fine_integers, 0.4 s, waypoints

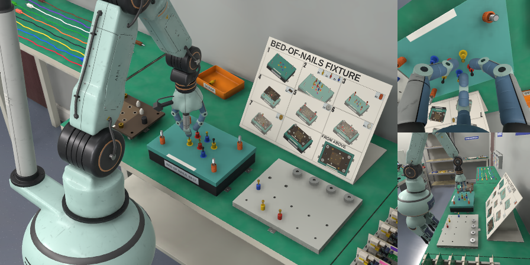R 350 37 917, 1 1 -100, 82 57 1, 21, tips 0 -18 146, 17 10 146, -16 9 147. Base. Camera -673 -949 2081, 56 52 -64, 65 -76 -5
35019,3664,91703,14466,27819,185,2146,0,-1834,14628,1654,968,14646,-1613,941,14669,0,0,0

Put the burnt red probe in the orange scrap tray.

38402,4023,91334,15098,27541,35,2210,0,-1882,14638,1649,945,14609,-1623,960,14666,-21,2,0
